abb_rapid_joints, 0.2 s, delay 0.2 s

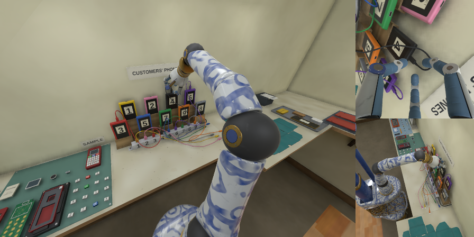R joints -101 -15 -107 73 -6 57 -12, 597 -142 286, 72 2 -69, 69 1 72, 35, tips 0 -25 147, 22 13 147, -22 13 147. Torso joints 294. Base. Head -26 35. Camera 19 112 516, 74 -36 -57, -44 -90 0
MoveAbsJ [-101.4,-15.0,-106.8,72.7,-5.6,57.2,-11.9], vmax, fine, tool0;
g_MoveTo 35.0;
Set_thumb [0.0,-25.1,146.6];
Set_index [22.0,13.1,146.6];
Set_middle [-22.1,13.2,146.9];
Set_torso [293.6];
Set_base [0.0,0.0,0.0];
Set_head [-26.1,34.8];

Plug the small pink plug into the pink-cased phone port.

MoveAbsJ [-86.7,-13.6,-98.5,71.1,-2.1,71.5,-36.0], vmax, fine, tool0;
g_MoveTo 34.1;
Set_thumb [0.0,-24.9,146.1];
Set_index [22.5,13.3,146.1];
Set_middle [-21.6,12.7,146.9];
Set_base [0.1,-0.1,0.0];
